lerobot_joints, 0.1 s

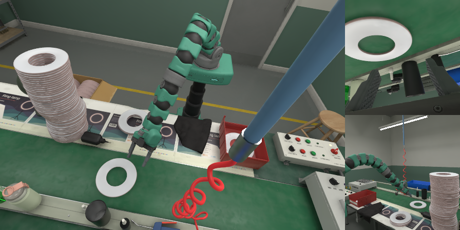R joints 40 20 -19 19 -24 -2 46, 757 -272 118, 64 -24 -73, 35 94 0, 72. Torso joints 374. Camera 1107 -134 860, -66 -2 -75, -15 98 11
{"j1.pos": 39.8, "j2.pos": 20.5, "j3.pos": -18.7, "j4.pos": 19.5, "j5.pos": -24.0, "j6.pos": -2.2, "j7.pos": 45.7, "grip.pos": 66, "t1.pos": 374.2}

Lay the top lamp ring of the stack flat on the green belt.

{"j1.pos": 35.1, "j2.pos": 18.1, "j3.pos": -16.8, "j4.pos": 22.6, "j5.pos": -24.9, "j6.pos": -3.9, "j7.pos": 46.8, "grip.pos": 66, "t1.pos": 374.7}
